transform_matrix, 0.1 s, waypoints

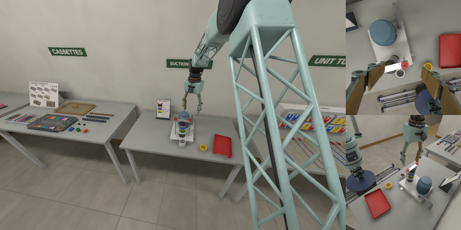R 868 205 327, 0 0 -100, -39 -92 0, 103. Camera 67 224 834, 80 13 -58, 16 -99 0
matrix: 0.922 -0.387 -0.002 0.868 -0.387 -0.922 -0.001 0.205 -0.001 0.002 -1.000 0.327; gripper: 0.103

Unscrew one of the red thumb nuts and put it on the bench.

matrix: 0.924 -0.382 0.002 0.858 -0.382 -0.924 0.002 0.203 0.001 -0.003 -1.000 0.287; gripper: 0.049
